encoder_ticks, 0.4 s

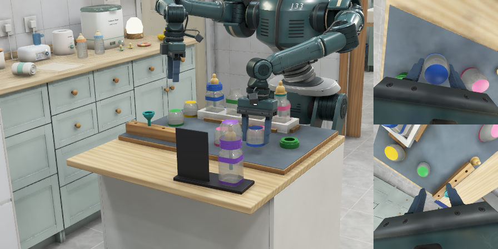R joints 105 33 -103 81 -81 86 82, 550 -190 1001, 7 -4 -100, 59 81 1, 50. L joints 87 20 -103 57 -89 72 -136, 618 162 860, 11 0 -99, 12 -99 1, 57. Torso joints 377. Base. Camera 2009 924 1401, -77 -56 -30, -58 81 -4
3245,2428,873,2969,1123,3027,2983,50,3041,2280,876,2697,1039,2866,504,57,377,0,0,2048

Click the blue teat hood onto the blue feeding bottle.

3156,2311,884,2640,1091,2968,2595,50,3110,2281,888,2881,1041,2926,659,51,377,0,0,2048
